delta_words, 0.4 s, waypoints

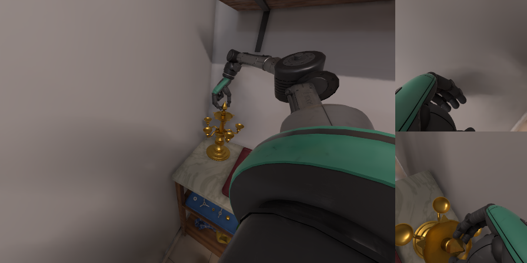R 139 280 632, 35 93 -10, -93 35 4, 25, tips 14 24 124, 24 64 126, 6 63 125, -10 41 56, -21 41 52. L -346 617 -73, -1 100 -5, 68 -4 -73, 39, tips 15 -20 124, 21 -74 125, 4 -74 126, -12 -75 122, -28 -76 109. Base. Head -46 34. Camera 604, 1 57 82, 100 -1 0

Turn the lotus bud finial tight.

R right 2 tipaway 1 cw 49 close 15t503515497i498490497m500492497r500500500l500501499 L right 0t500500500i500500500m500499499r500500500l500500500 B500500500 E504500
